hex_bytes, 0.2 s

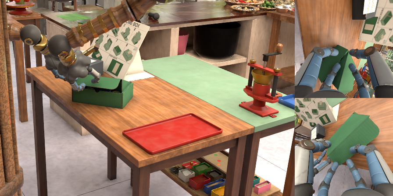R -235 598 1689, 19 67 71, -17 74 -65, 72, tips 0 -67 179, 39 0 179, 0 25 180, -40 0 179. L -285 628 1841, 59 70 41, -11 -43 89, 51, tips 0 37 179, 38 0 179, -2 -33 177, -38 0 179. Base. Camera 724, 1 37 93, 100 -4 0

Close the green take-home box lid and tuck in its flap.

800800800800800800A0180080080080080080080080E7FD8008008008167F6812800800800B0A80080080080080080080E7E5809800800800800800800
